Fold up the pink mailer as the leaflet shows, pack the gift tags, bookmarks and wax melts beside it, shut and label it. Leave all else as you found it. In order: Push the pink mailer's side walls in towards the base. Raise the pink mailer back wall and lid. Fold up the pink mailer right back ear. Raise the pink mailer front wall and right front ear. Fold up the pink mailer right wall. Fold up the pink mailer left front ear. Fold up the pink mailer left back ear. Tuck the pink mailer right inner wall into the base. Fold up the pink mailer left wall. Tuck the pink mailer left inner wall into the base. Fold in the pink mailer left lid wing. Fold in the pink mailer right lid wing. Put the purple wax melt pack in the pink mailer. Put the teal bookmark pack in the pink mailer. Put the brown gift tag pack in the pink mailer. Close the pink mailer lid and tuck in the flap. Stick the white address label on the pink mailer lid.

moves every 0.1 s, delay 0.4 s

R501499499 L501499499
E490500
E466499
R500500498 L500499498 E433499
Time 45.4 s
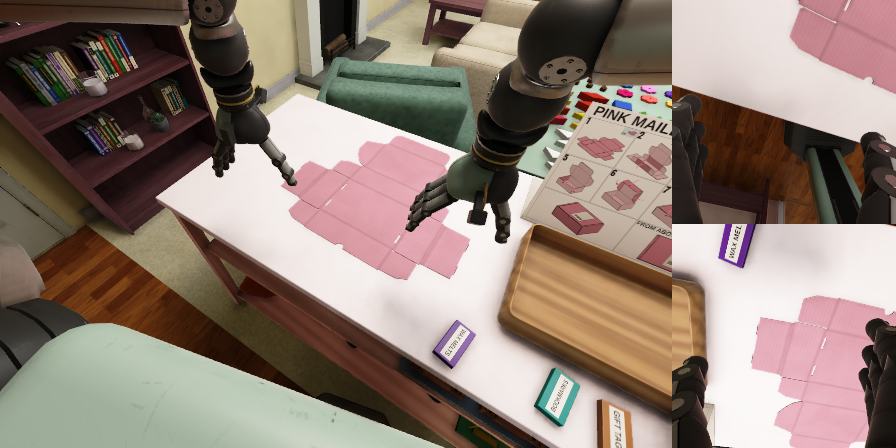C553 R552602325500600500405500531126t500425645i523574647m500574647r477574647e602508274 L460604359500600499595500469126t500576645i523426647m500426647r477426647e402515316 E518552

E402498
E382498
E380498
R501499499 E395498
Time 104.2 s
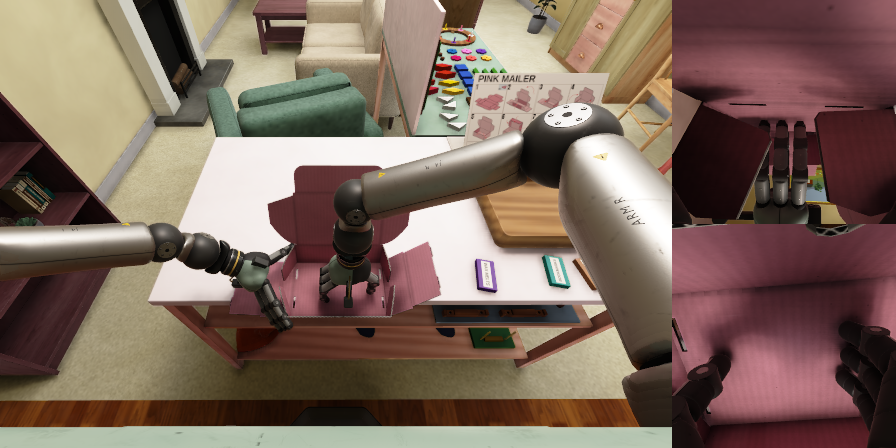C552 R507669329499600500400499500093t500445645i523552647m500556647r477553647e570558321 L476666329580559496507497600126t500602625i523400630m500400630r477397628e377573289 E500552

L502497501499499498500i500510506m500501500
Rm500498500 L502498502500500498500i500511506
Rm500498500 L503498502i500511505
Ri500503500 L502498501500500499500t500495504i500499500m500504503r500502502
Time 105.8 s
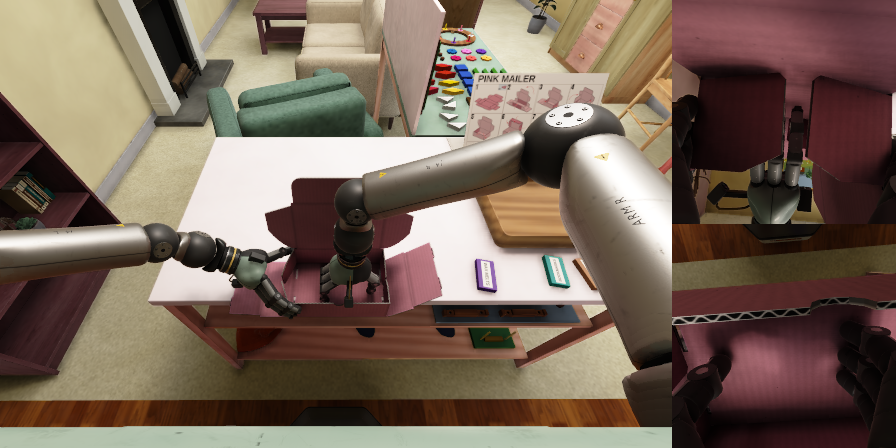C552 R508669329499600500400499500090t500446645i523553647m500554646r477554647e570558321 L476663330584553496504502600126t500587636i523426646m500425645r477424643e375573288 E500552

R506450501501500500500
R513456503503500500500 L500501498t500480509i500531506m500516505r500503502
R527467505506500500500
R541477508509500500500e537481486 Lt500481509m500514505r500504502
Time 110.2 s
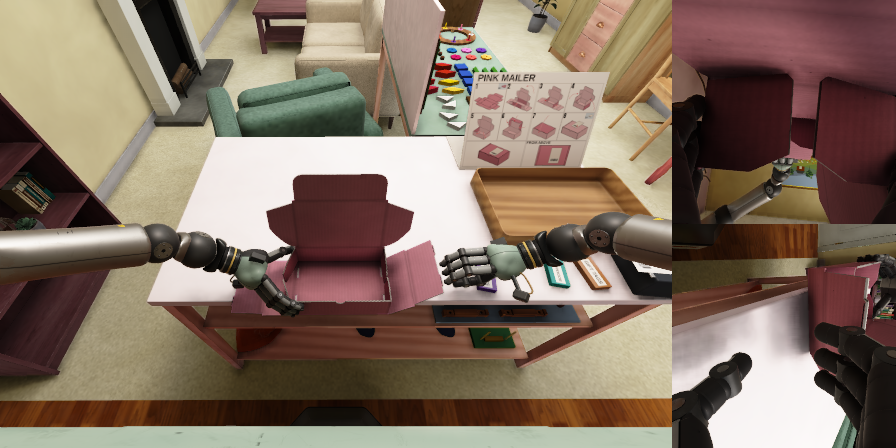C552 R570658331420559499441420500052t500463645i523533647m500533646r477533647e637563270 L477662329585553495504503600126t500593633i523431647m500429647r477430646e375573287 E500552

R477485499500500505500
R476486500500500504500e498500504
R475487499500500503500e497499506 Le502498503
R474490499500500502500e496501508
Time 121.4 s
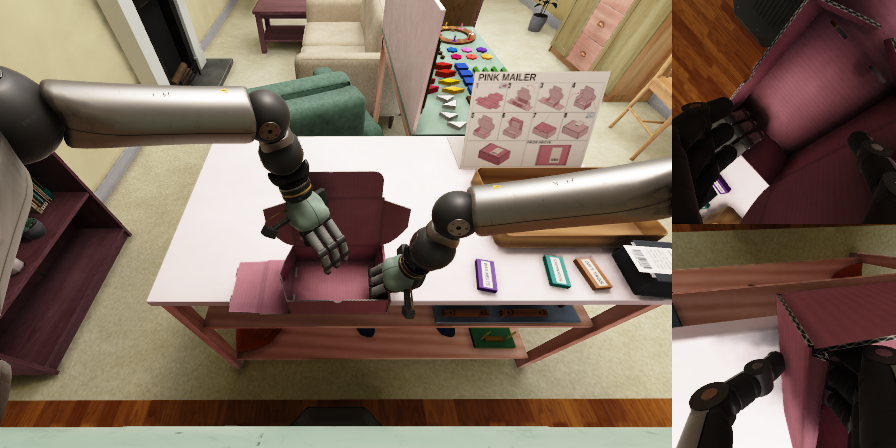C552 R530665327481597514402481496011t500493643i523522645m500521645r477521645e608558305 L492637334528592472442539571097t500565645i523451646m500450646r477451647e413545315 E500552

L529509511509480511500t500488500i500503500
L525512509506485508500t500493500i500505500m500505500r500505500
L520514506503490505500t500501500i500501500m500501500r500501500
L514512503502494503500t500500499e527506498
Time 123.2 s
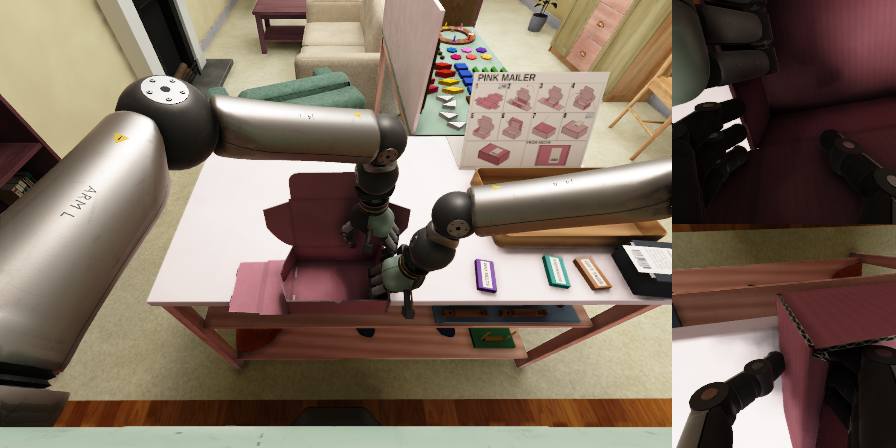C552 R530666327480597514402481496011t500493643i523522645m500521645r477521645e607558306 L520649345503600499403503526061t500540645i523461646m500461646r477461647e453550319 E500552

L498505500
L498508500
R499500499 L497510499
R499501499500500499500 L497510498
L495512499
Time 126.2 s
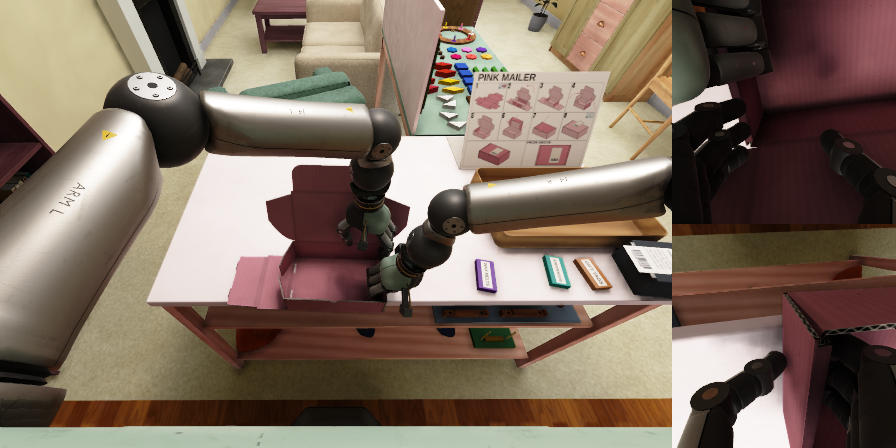C552 R529666327481597512402481496013t500492644i523524646m500522646r477521646e606558306 L517647345504600499404504526059t500540645i523461646m500463649r477462647e450549320 E500552

Ri500497500m500497500r500498500
Ri500497500r500497500
R499499498i500497500m500497500r500496500
Ri500497500
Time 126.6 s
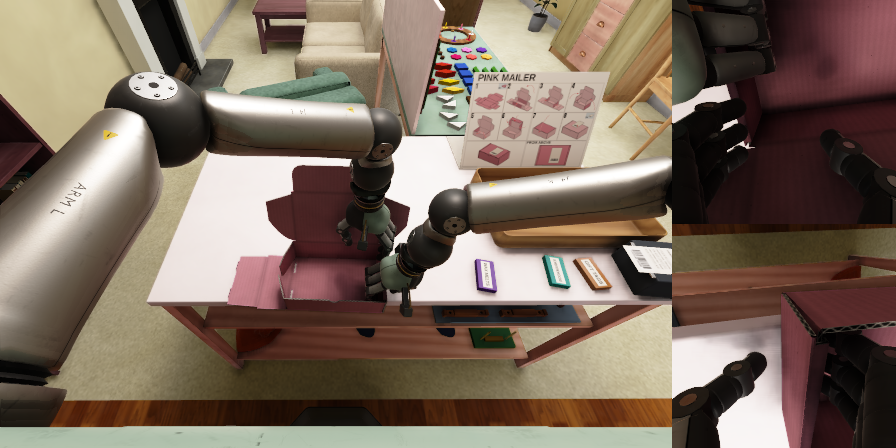C552 R529666327480597512402481496036t500475645i523531647m500529646r477529647e606558306 L517647345503600499404503526061t500540645i523461646m500461647r477462647e451549320 E500552

Ri500497500
Ri500497500
hold
hold
R499499498t500496500i500503500m500503500r500504500 L489497500500502500500t500504500i500497500m500497500r500496500
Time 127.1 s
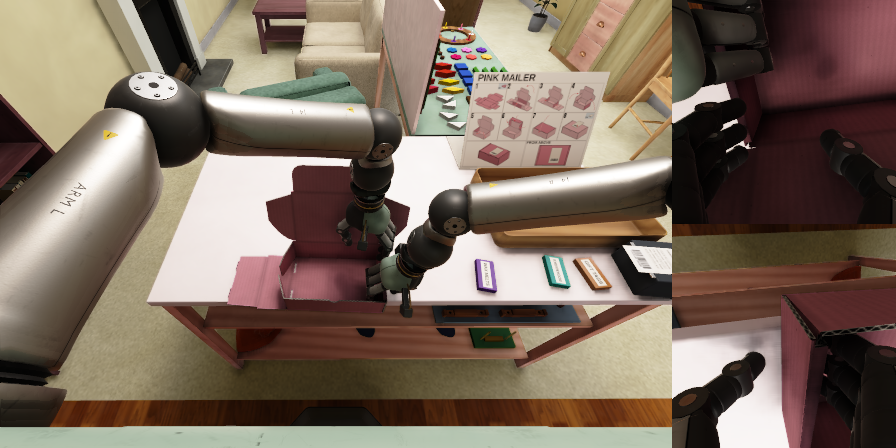C552 R529666327480597512402481496033t500475645i523527647m500526646r477525647e606558306 L517647345503600499404503526061t500540645i523461646m500461647r477462647e451549320 E500552

Rt500492500i500507500m500507500r500507500 L477494500499506499500t500507500i500494500m500494500r500493500e480491501
R499498499t500489500i500510500m500510500r500510500e497498501 L469492497497512496500t500510500i500490500m500490500r500490500
R498496499t500489500i500510500m500510500r500510500e499494502 L466491494495517493500t500511500i500490500m500490500r500489500
R498490499500501501500 L467491491494520490500
R498483500499501503500 L469491489493522489500i500496500r500496500
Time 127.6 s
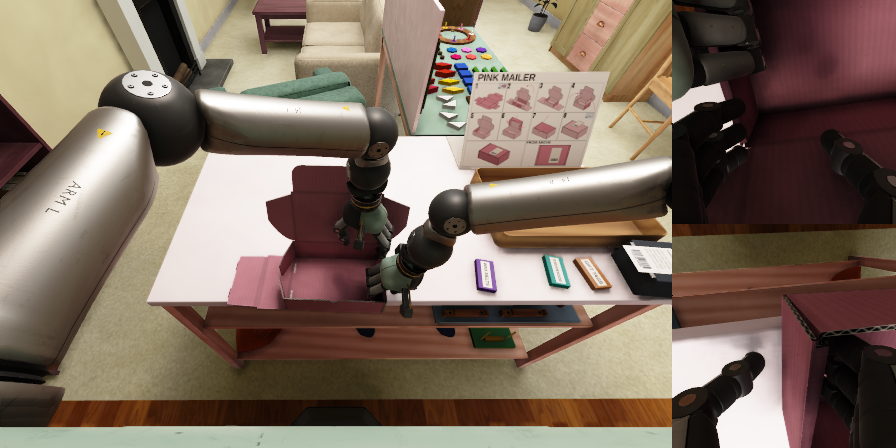C552 R529666327480597512402481496033t500474645i523525647m500525646r477524647e606558306 L516646345503600499404503528062t500540645i523461646m500461647r477461647e449549320 E500552

R499476501499502504500 L472491488493523489500
R499472501499502504500 L473491489494522490500
R496470501499502503500i500501500 L471494489498520489500m500499500
R492473501499502501500 L470497489503518487500
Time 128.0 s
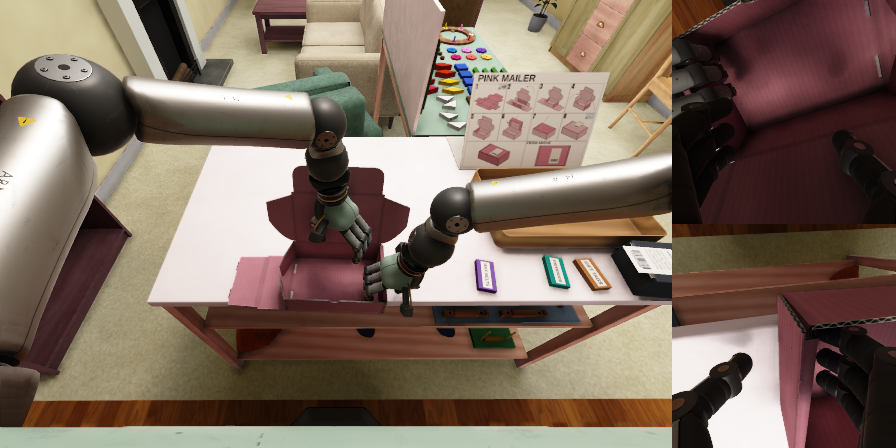C552 R529663327479597512402480497055t500463645i523535647m500536646r477535647e607556306 L501643343513599489416517552084t500551645i523450647m500450647r477449647e432545319 E500552

R481479502497501496500 L469501490509515485500
R470485504495501490500e449482530 L468504490513513484500
R462489507494501486500e431481534 L468505490515513483500
R461493507494501485500e425487529 L469504490515512483500
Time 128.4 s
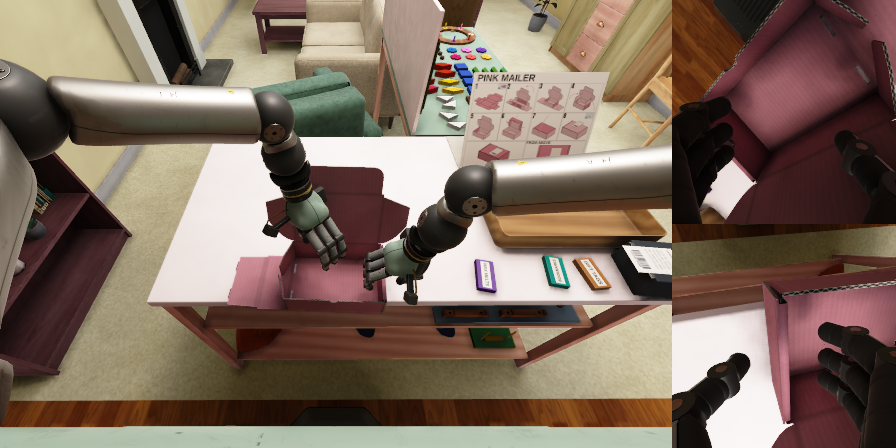C552 R527651328475596511403474500057t500462645i523536647m500536646r477536647e611551303 L489640338525595479441532574086t500553645i523449647m500449647r477449647e414544316 E500552

R468504504495501488500 L469504489516512483500
R478518502497500491500 L470504489516513483500
R491534500 L471505489515513483500
R498543499500500499500 L472505490515512483500
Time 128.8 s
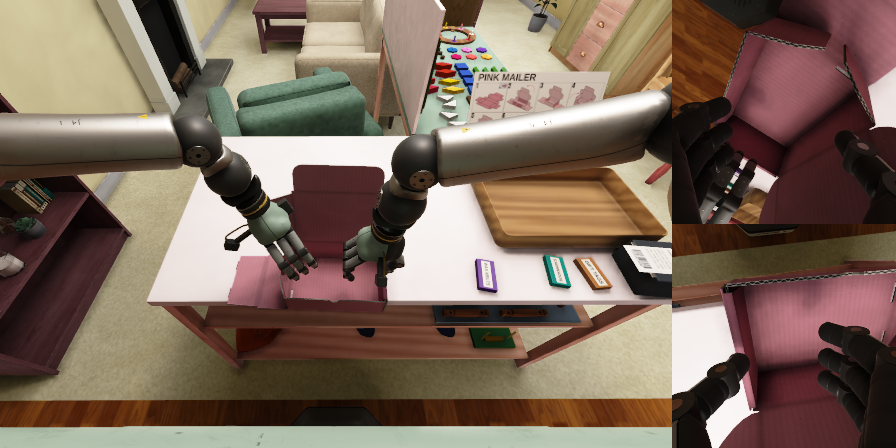C552 R516644330490599504401489503057t500462645i523537647m500536646r477536647e593543313 L477640334544589490465527590086t500553645i523449647m500449647r477449647e390547304 E500552

R502541499 L475513492513510485500
R502532499e493519501 L480523494510508486500e490515483
R501523500 L488535496506505488500e500518498
R501517499 L496541498502502490500e507524509
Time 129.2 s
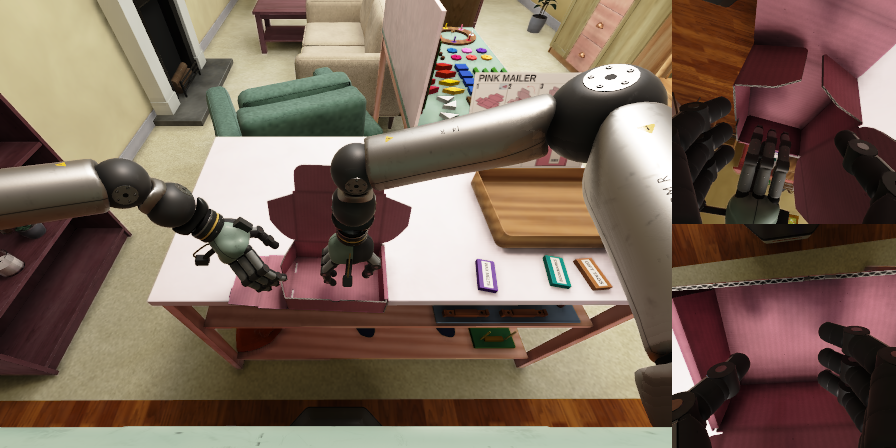C552 R508652331501600500400501503057t500462645i523537647m500536646r477536647e572547320 L466642331562578499485514598086t500553645i523449647m500449647r477449647e371554284 E500552

R501512496500499500500 L503534498500500494500e509520512
R502509493500498500500 L507518500
R503510489499497499500r500502501 L506507500
R503510486499497499500i500502501m500502501r500503501 L503501500500500500500
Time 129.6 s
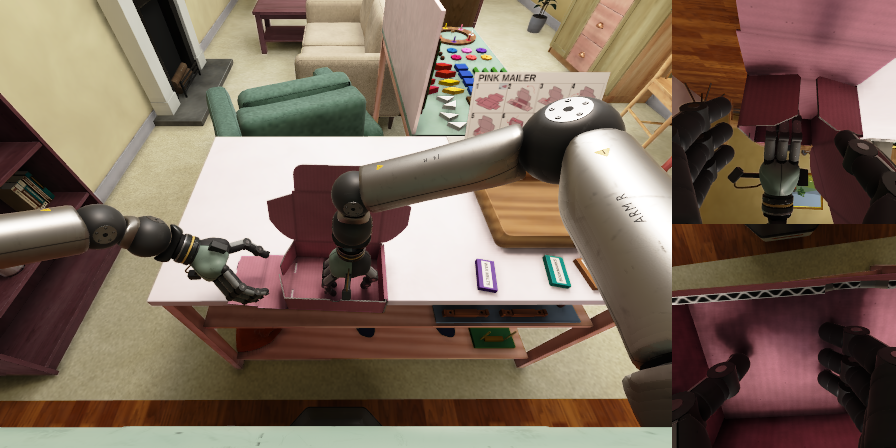C552 R508668331501600500400501504057t500462645i523537647m500536646r477536646e569556320 L457654329578562501499500600086t500553645i523449647m500449647r477449647e365560275 E500552

R503510487499497499500 L501499500
R503511489
hold
Ri500503501r500502501
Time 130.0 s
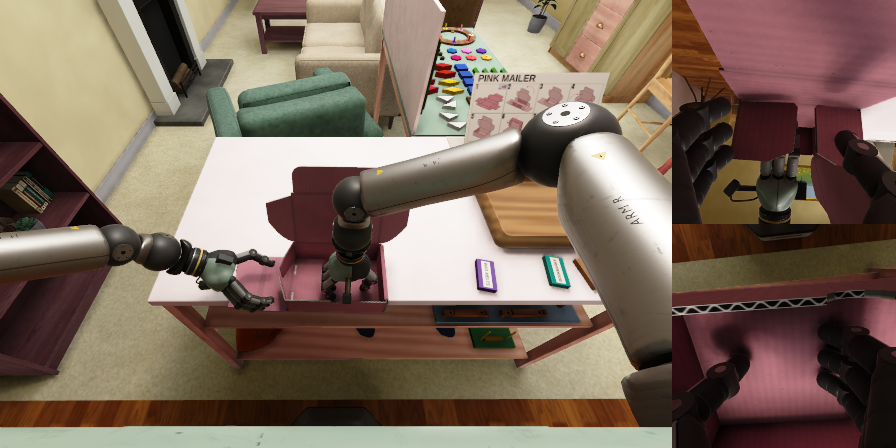C552 R507669330500600501400500501057t500462645i523536646m500536646r477535646e569557321 L458662329581559501498500600086t500553645i523449647m500449647r477449647e368566279 E500552

R504511495t500499501m500502501r500502501
hold
hold
hold
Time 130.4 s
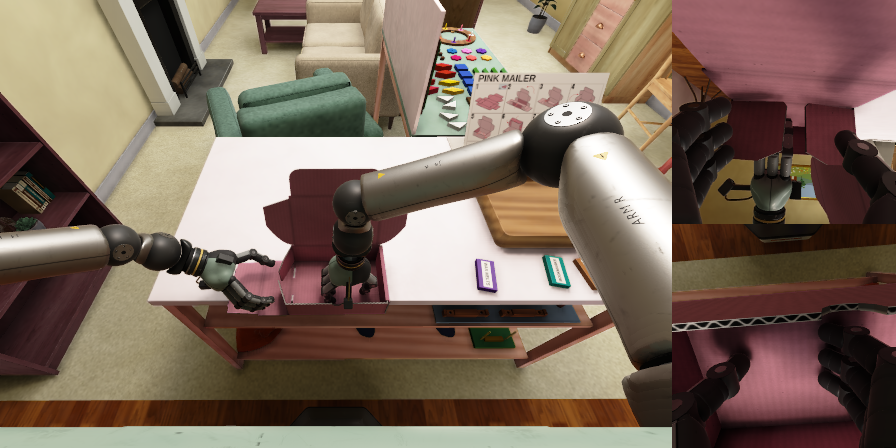C552 R507669328499600501400499499057t500462644i523536646m500537646r477537646e570557321 L459662329581559501499500600086t500553645i523449647m500449647r477449647e368566279 E500552

Rt500498501 L502499500
Ri500503502m500502502r500502502
L502499500
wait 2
Rt500497501i500504501
L503500501
R504511494 L508500502
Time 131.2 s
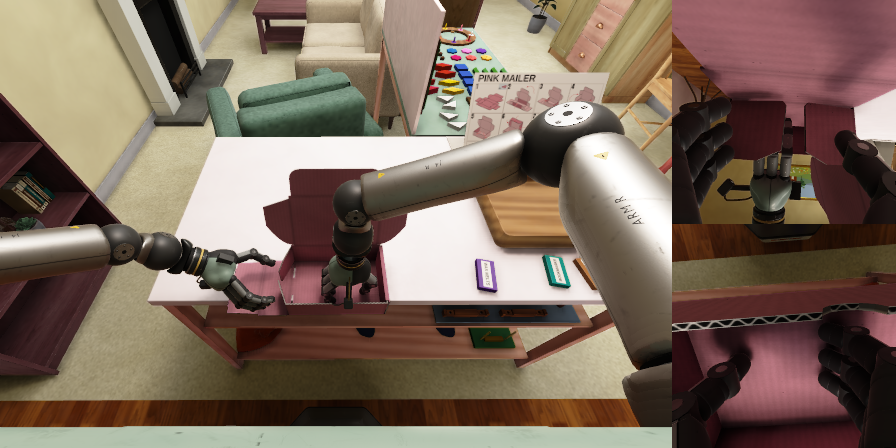C552 R507669328499600501400499499057t500462645i523536647m500537647r477537647e570557321 L459662329581559501499500600086t500553645i523449647m500449647r477449647e368566279 E500552

R504511493 L515500502
R504511492m500502500r500502500 L521500502
R504511491t500496501i500504500 L524500502
R503511490m500502500r500502500 L525499501
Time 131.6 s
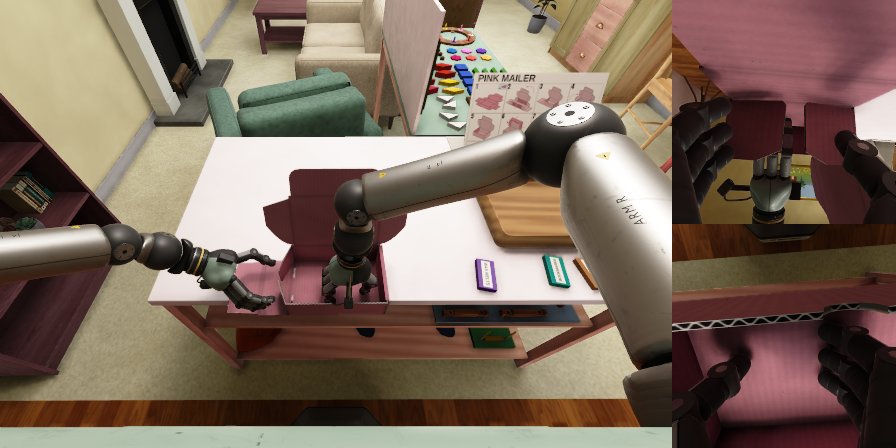C552 R507668328499600501400499499057t500462645i523536647m500537647r477537647e570557321 L459662329581559501499500600086t500553645i523449647m500449647r477449647e368567280 E500552

Ri500504500r500502500 L526499500
R503511493 L527499499r500499500
L524500499
Ri500504501 L519500500
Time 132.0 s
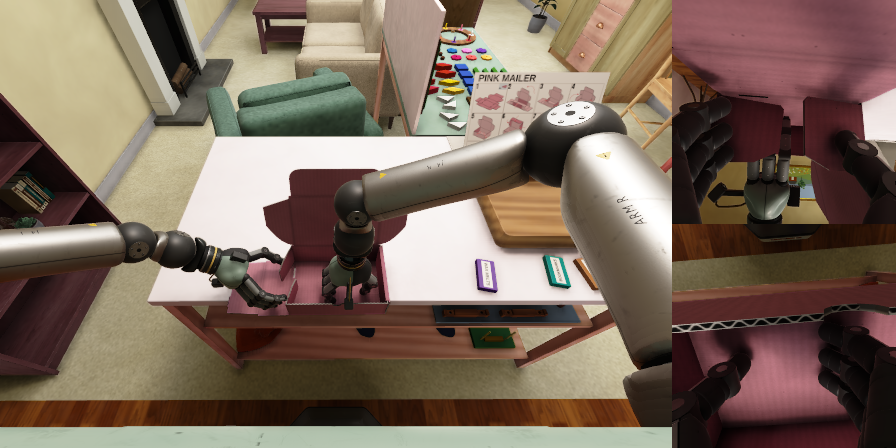C552 R507668328499600501400499499057t500462645i523537647m500537647r477537647e570557320 L466662330581559501499500600086t500553645i523449647m500449647r477448647e371568283 E500552

Rt500497500 L511500499
L505500499t500501500
Lr500498499
Rr500501501
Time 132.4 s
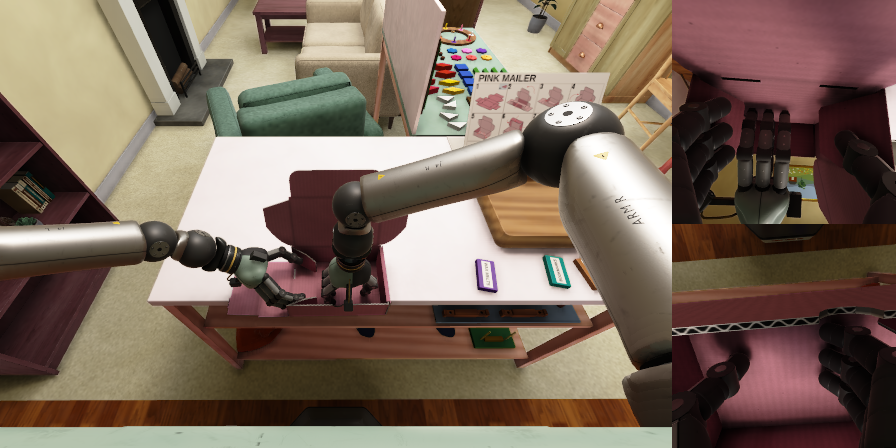C552 R507668327500600501400500499058t500461645i523537646m500537646r477537646e570557320 L477662331581559501499500600086t500553645i523449647m500449647r477450647e375571287 E500552

hold
hold
Lr500498500
hold
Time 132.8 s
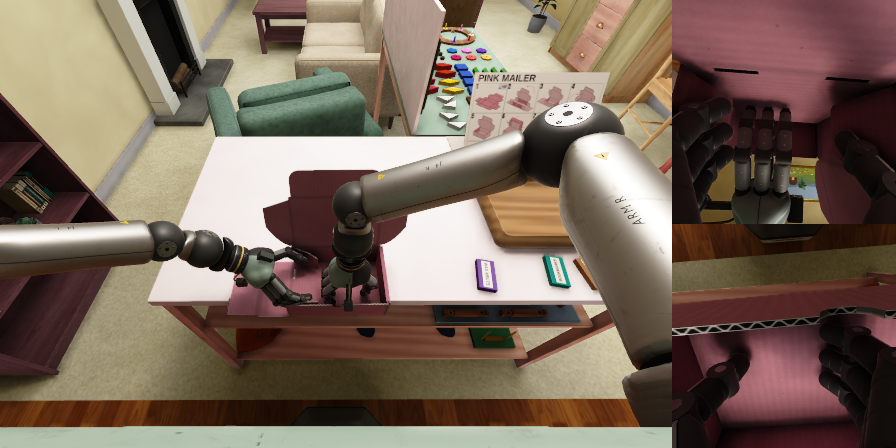C552 R507669327499600501400499499058t500461645i523537646m500537646r477537646e570557320 L480662331581559501499500600086t500553645i523449647m500449647r477449647e376571289 E500552

Lt500502500
Lr500498500
hold
hold
L489500499t500499500i500501500r500501500
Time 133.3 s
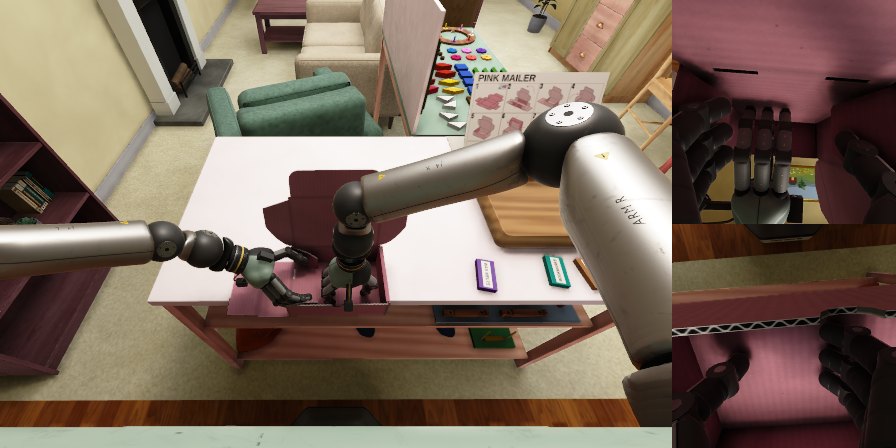C552 R507669327499600501400499499058t500461645i523537646m500537646r477537647e570557320 L480662331581559501498500600086t500553645i523449647m500449647r477449646e376571289 E500552

L476499500t500495500i500504500m500504500r500505500
Rr500500501 L461498500t500492500i500508500m500507500r500508500e487490486
Ri500503502 L454497499500499500500t500489500i500511500m500511500r500511500
L458494496498495500500i500512500m500511500r500512500
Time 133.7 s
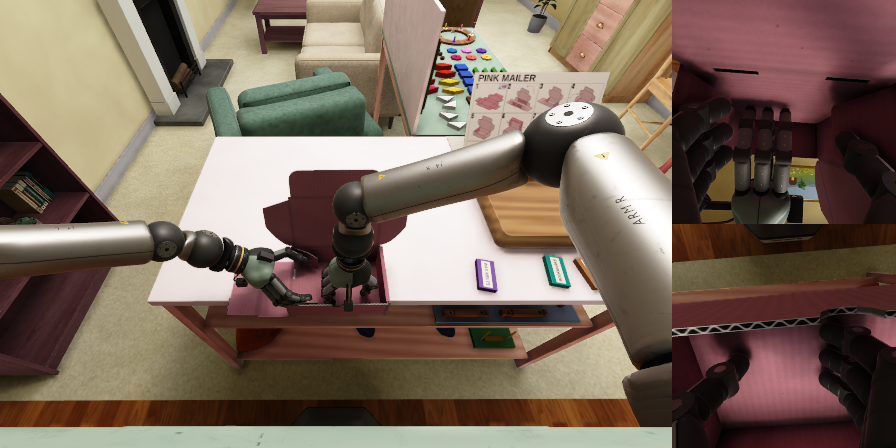C552 R507669327499600501400499499058t500461645i523537646m500537646r477537647e570557320 L479662330581559501499500600087t500553645i523449647m500449647r477448646e376571289 E500552

Rm500502501 L466492492494491499500t500493500i500512500m500512500r500512500
Rt500498501 L473489489492488499500t500495500i500505500m500505500r500505500
Rm500502501 L475489486491486499500i500505500m500505500r500505500
Ri500504501 L478489486491485499500t500496500m500503500
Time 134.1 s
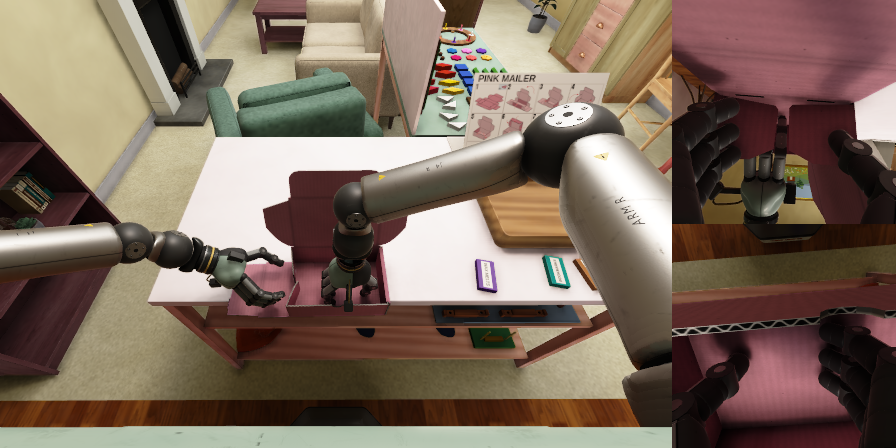C552 R507669327499600501400499499058t500461645i523537646m500537646r477537647e570558320 L462662330581559502497501600072t500546645i523457647m500456647r477457646e370568281 E500552

L479490485490485499500t500495500
L485496485490487497500t500495500i500501500
L490502484489488496500t500494499i500504499m500504499r500503499
Rt500498501i500504501 L493506484488488496500t500483496i500509498m500510498r500509498
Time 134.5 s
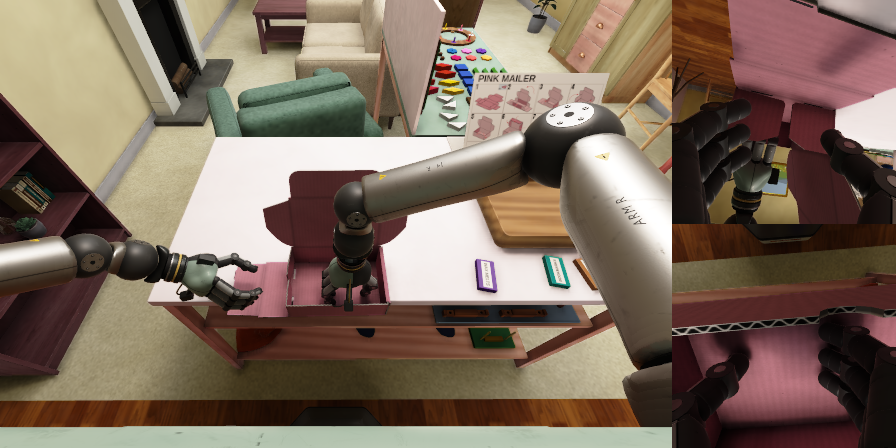C552 R507669327499600501400499499058t500461645i523537647m500537647r477537647e570558320 L449657326580558511478513597058t500540645i523465647m500464647r477465647e362565268 E500552

Rr500501500 L494507483488488495500t500498500i500501500m500501500r500501500
L494507482488488495500t500502501i500497501r500498501
L494507483488489495500i500495501m500495501
L494508483488489495500
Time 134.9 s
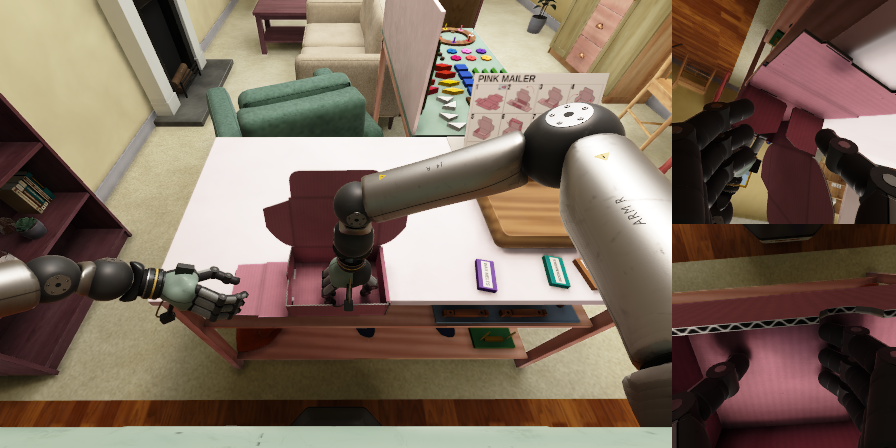C552 R507669327499600501400499499058t500461645i523537647m500537647r477537647e570558321 L443656319580557517460529587050t500535645i523468646m500468646r477468646e358563256 E500552

Rt500498500 L494508483488488495500t500502500
L494507483488488495500r500499500
L494507483488488496500
Rt500499500r500500499 L495507483488488496500
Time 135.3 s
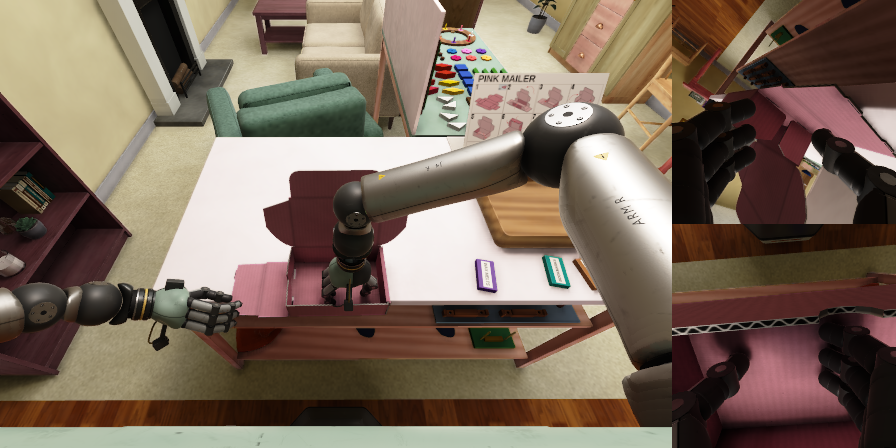C552 R507669327499600501400499499058t500461645i523537647m500537647r477537647e570558321 L440659313581555521450546573046t500533645i523468647m500469647r477468646e356563249 E500552

Ri500504500m500502500r500500499 L494507483488488495500
Rr500499500 L494507483488489495500
L494508484489489495500
Rr500500501 L495512486490489496500
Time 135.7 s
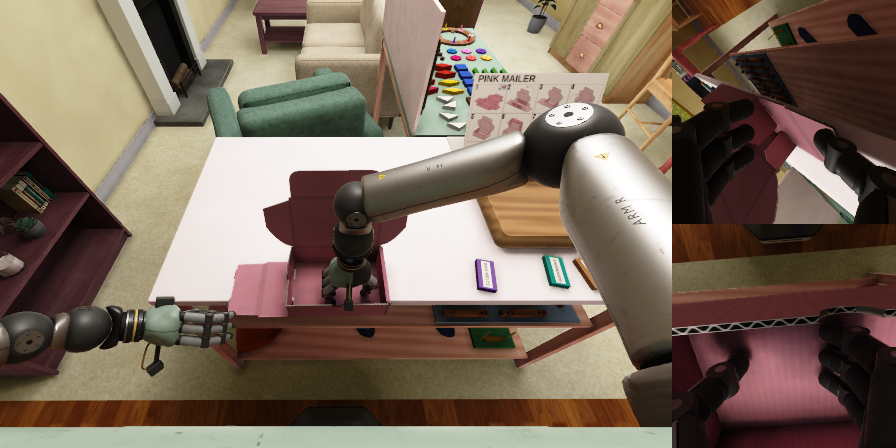C552 R507669327499600501400499499058t500461645i523537647m500537647r477537647e570558321 L437663305580554526441563551050t500535645i523467647m500467647r477467647e356563244 E500552

Ri500504501 L495520489492490497500
Rm500501501 L496533497495491498500
L497545504498492500500
L498547509499494501500
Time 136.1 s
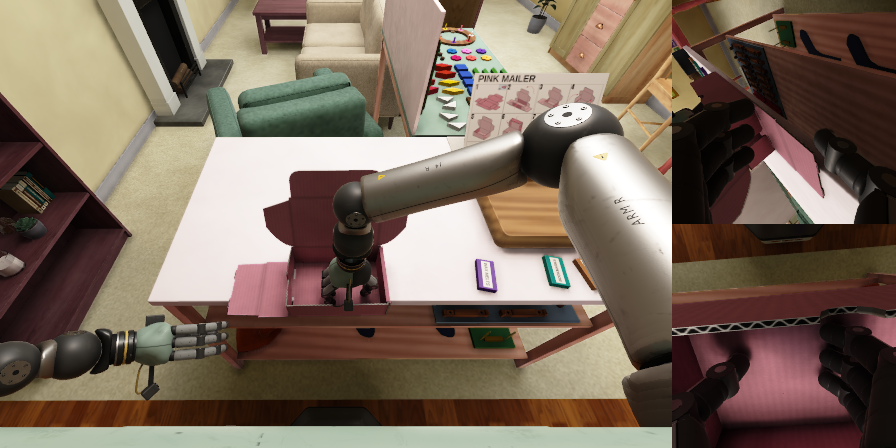C552 R508669327500600501400500499059t500461645i523537646m500537646r477537646e570558321 L434667298580552530440575528050t500535645i523467647m500467647r477467647e355562240 E500552

Ri500503502 L498543512500494501500
Rt500499501 L499528522
Ri500502502 L502513530500498501500
Rm500500501 L505499528
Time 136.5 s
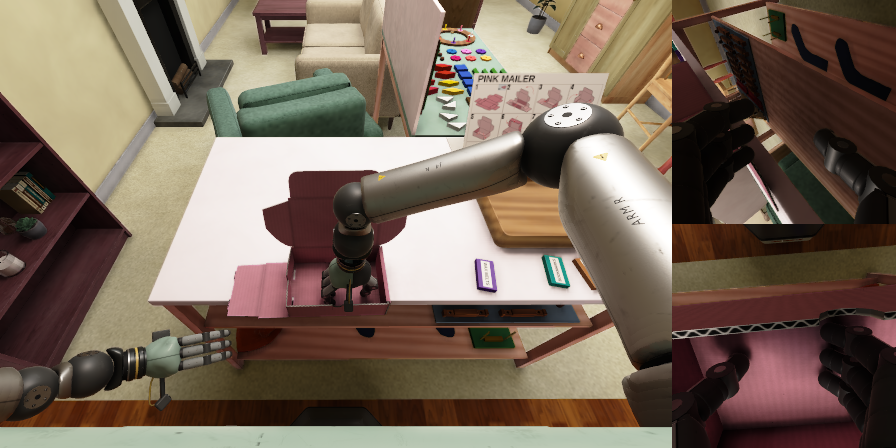C552 R508669327499600501400499499059t500461645i523538646m500538646r477537646e570558321 L432683298576553537439578515050t500535645i523467647m500467647r477467647e357570248 E500552

Rr500501501 L508490519500500501500
L508480510500503499500
L507473503501506498500
L507468502501508497500
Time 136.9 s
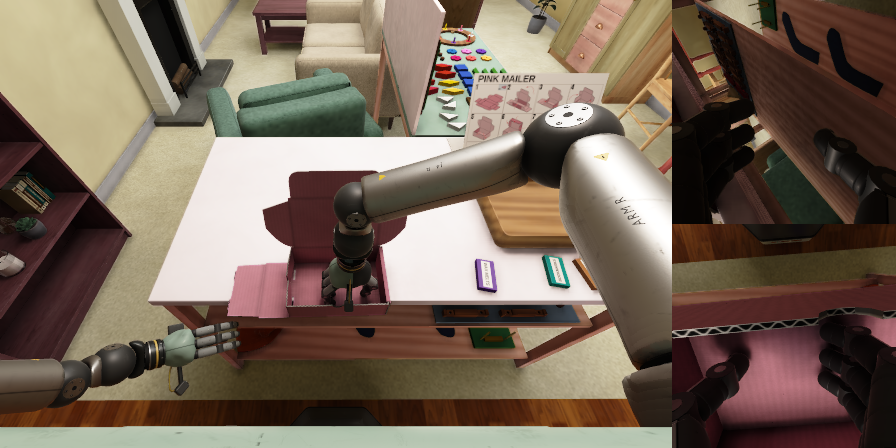C552 R508669327499600500400499499059t500461645i523538647m500537646r477537646e570558321 L432693308574553540438577512050t500535645i523467647m500467647r477467647e362581257 E500552

L508467503501510496500
Rr500502501 L510468503500511496500
Rt500500501i500502501 L513469503500512496500
L517471504500513496500
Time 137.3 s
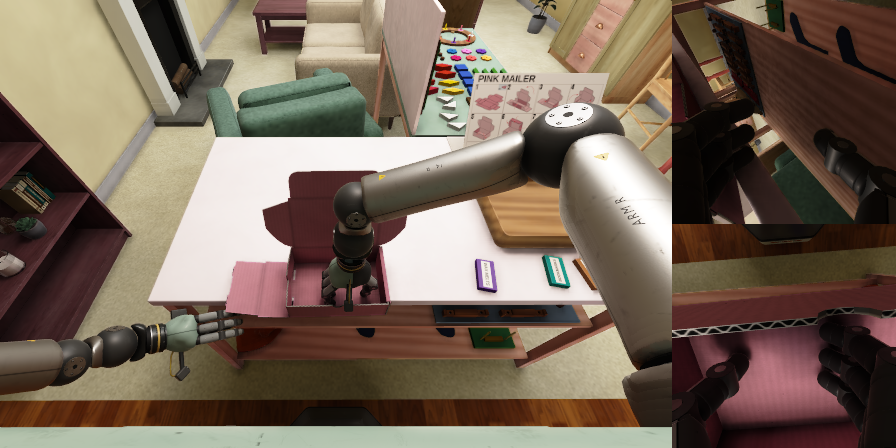C552 R507669327499600500400499499059t500461645i523537647m500537647r477536647e570558321 L435684312578552536440578516050t500535645i523467647m500467647r477467647e361577257 E500552

L519472504500514495500
L521474506499514495500
L523478507498513497500r500498500
Rt500501500 L525483510495510498500
